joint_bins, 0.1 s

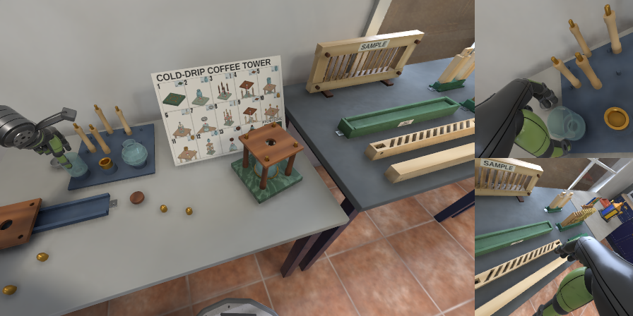R joints 92 63 -54 78 -128 101 -141, 521 -521 1092, -1 0 -100, 76 -64 0, 96, tips 15 -12 123, 21 106 124, 4 106 125, -13 107 122, -28 104 102. L joints 85 75 -98 90 55 -57 65, 514 516 824, 0 0 -100, -81 -59 0, 62, tips 15 -9 124, 23 -85 125, 6 -85 125, -10 -40 66, -21 -39 59. Torso joints 336. Base. Camera 100 2 1302, 66 1 -75, 2 -100 0

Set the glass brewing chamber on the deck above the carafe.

128 128 128 128 128 128 128 255 128 128 128 128 128 128 128 128 128 128 128 128 128 128 128 126 128 127 128 126 130 130 165 128 128 128 128 128 128 128 128 128 128 128 128 128 128 128 128 128 128 128
